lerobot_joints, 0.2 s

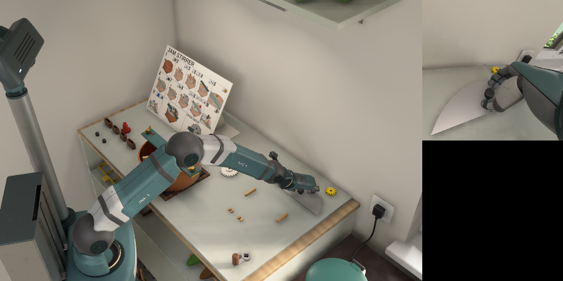R joints -16 51 82 3 39, 748 230 40, 11 42 -90, 97 -24 0, 39, tips 15 20 124, 24 74 125, 6 74 125. Torso joints 625. Base. Camera 261 -898 1270, 12 76 -64, 98 -18 -4
{"j1.pos": -15.9, "j2.pos": 51.0, "j3.pos": 81.6, "j4.pos": 3.2, "j5.pos": 38.6, "grip.pos": 41, "thumb_x.pos": 14.5, "thumb_y.pos": 20.2, "thumb_z.pos": 124.3, "index_x.pos": 23.7, "index_y.pos": 73.8, "index_z.pos": 125.4, "middle_x.pos": 6.1, "middle_y.pos": 74.5, "middle_z.pos": 125.5, "t1.pos": 624.5, "forward.pos": 0.0, "left.pos": 0.0, "turn_left.pos": 0.0}

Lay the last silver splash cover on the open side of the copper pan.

{"j1.pos": -15.8, "j2.pos": 50.9, "j3.pos": 81.8, "j4.pos": 3.1, "j5.pos": 38.6, "grip.pos": 40, "thumb_x.pos": 15.1, "thumb_y.pos": 22.6, "thumb_z.pos": 124.3, "index_x.pos": 23.7, "index_y.pos": 71.4, "index_z.pos": 125.4, "middle_x.pos": 6.1, "middle_y.pos": 72.0, "middle_z.pos": 125.5, "t1.pos": 624.5, "forward.pos": 0.1, "left.pos": 0.0, "turn_left.pos": 0.0}
